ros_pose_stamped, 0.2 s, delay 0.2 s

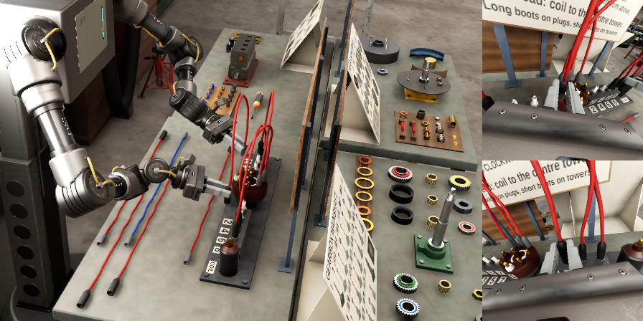R 578 -160 169, 95 16 -26, 17 -99 0, 17. L 581 73 180, 87 -41 -28, -43 -90 0, 15. Base. Camera 810 -1589 1219, -11 83 -55, 98 18 7
right_pose: {position: {x: 0.5783, y: -0.1604, z: 0.1692}, orientation: {x: -0.791, y: -0.066, z: -0.607, w: 0.051}}
right_gripper: {position: 0.0173}
left_pose: {position: {x: 0.5812, y: 0.0730, z: 0.1800}, orientation: {x: 0.780, y: -0.176, z: 0.586, w: 0.132}}
left_gripper: {position: 0.0149}
base: {forward: 0.0000, left: 0.0000, turn_left: 0.000}

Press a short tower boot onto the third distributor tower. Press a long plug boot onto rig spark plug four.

right_pose: {position: {x: 0.6204, y: -0.1509, z: 0.1628}, orientation: {x: -0.792, y: -0.068, z: -0.605, w: 0.052}}
right_gripper: {position: 0.0003}
left_pose: {position: {x: 0.6205, y: 0.0512, z: 0.1716}, orientation: {x: 0.779, y: -0.178, z: 0.586, w: 0.132}}
left_gripper: {position: 0.0000}
base: {forward: 0.0001, left: 0.0000, turn_left: 0.000}
